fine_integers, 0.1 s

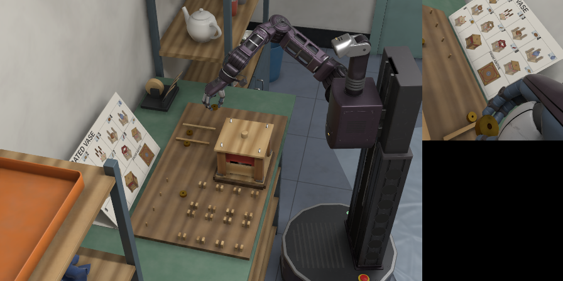R 543 -60 207, 1 1 -100, 95 30 1, 19, tips 12 24 104, 20 56 105, 5 56 105, -9 36 47, -18 35 43. Base. Camera 491 1536 1468, 3 -74 -67, -100 -1 -4
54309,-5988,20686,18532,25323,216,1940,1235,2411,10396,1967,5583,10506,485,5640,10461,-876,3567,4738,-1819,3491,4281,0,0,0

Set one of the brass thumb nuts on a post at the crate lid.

50620,-4227,21630,13407,28512,294,489,1300,3577,10063,1882,4990,10362,480,4998,10247,-846,3546,4716,-1777,3454,4311,-2,11,1
